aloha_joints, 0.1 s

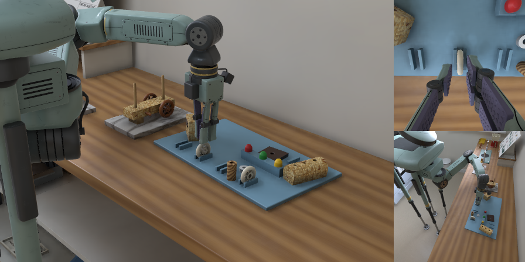R joints -64 109 76 123 66 91 -62, 604 -11 78, 0 0 -100, 1 -100 0, 21. Torso joints 618. Base. Camera -169 -967 632, 56 72 -41, 79 -62 1
[-1.122, 1.909, 1.318, 2.148, 1.157, 1.590, -1.078, 0.18, 0.618, 0.000, 0.000, 0.000]

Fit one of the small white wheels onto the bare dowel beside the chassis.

[-1.124, 1.902, 1.326, 2.157, 1.165, 1.581, -1.082, 0.18, 0.618, 0.000, 0.000, 0.000]
